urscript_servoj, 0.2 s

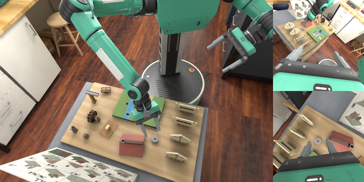R joints -55 141 31 101 -89 27 40, 690 -283 111, 48 16 -86, 31 -95 0, 52. L joints 62 36 -42 122 -87 75 4, 489 28 285, 7 -79 -61, -96 -22 18, 110. Torso joints 528. Camera 987 -314 848, -57 -1 -82, 11 99 -9
servoj([-0.9570, 2.4625, 0.5354, 1.7613, -1.5511, 0.4668, 0.6997]) # right
rq_move(135) # right
servoj([1.0783, 0.6262, -0.7358, 2.1230, -1.5195, 1.3089, 0.0682]) # left
rq_move(0) # left
set_torso([0.528])

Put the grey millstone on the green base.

servoj([-1.0701, 2.4650, 0.5802, 1.7307, -1.6891, 0.4616, 0.8056]) # right
servoj([1.0763, 0.6268, -0.7358, 2.1243, -1.5202, 1.3075, 0.0675]) # left
set_torso([0.529])
